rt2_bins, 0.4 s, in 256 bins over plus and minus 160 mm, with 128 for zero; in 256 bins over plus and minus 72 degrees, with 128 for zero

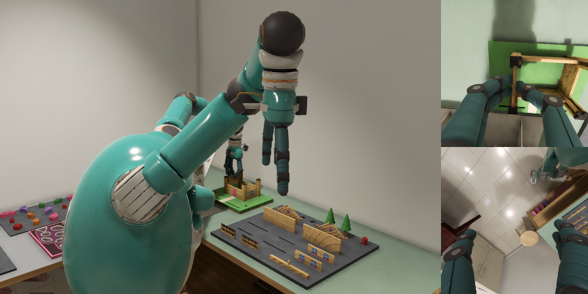R 307 -437 525, 0 0 -100, 0 100 0, 126, tips 0 -75 146, 12 74 147, -12 74 147. L 278 731 90, -2 4 -100, 64 -77 -5, 0, tips 0 9 145, 12 -8 146, -12 -9 146. Base. Camera 200 -1184 789, 1 96 -28, 100 -1 0

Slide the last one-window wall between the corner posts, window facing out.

0 128 128 128 128 128 128 0 128 128 128 128 128 128 128 128 128 128 128 107 128 128 128 255 128 128 128 128 128 128 128 128 128 128 128 128
